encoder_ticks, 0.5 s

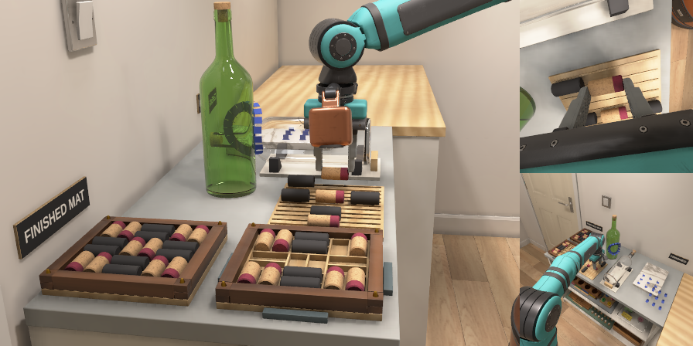R joints -31 10 99 0 71 -69, 641 354 58, 0 0 -100, -98 -19 0, 49. Camera 338 1398 405, 38 -87 -32, -92 -39 -3
1690,2157,3178,2045,2856,1260,49

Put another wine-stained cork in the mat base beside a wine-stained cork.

1580,2193,3104,2045,2893,1815,39
